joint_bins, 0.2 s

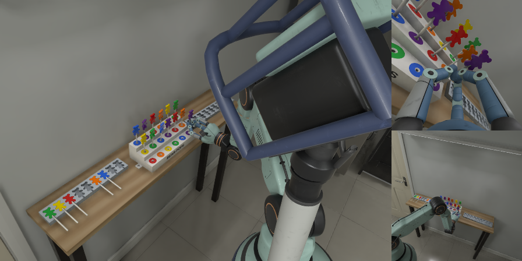R joints 41 55 110 -43 -86 75, 555 -287 98, 100 4 0, 4 -90 43, 1, tips 0 -7 146, -7 -2 133, -8 7 146. Torso joints 291. Base. Camera -62 537 908, 44 -63 -64, -77 -63 9

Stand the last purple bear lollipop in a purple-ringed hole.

128 130 127 128 127 127 0 128 128 128 128 128 128 128 128 128 128 128 128 128
